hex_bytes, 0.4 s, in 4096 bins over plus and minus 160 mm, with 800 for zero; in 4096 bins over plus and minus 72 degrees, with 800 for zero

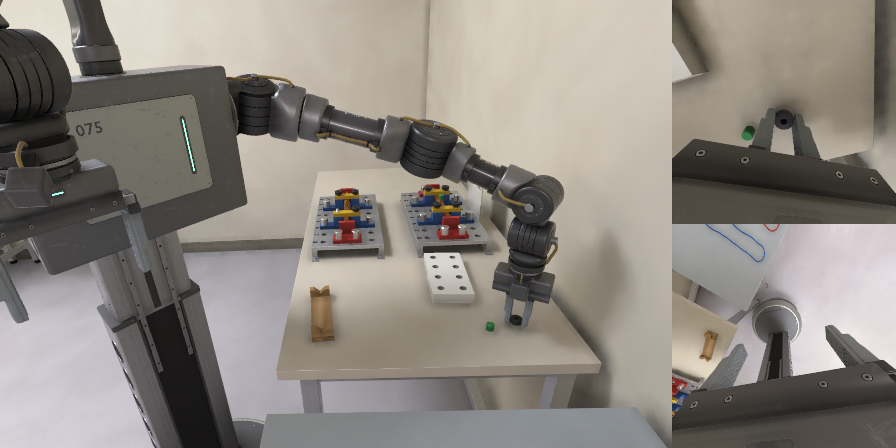R -283 222 351, 0 100 0, -71 0 -70, 110. L 368 588 692, 0 100 0, 83 0 -55, 24. Camera 611, -3 43 90, 100 6 0

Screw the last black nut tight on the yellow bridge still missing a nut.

8008008008008008000008C53FD6518027FD67BFF0
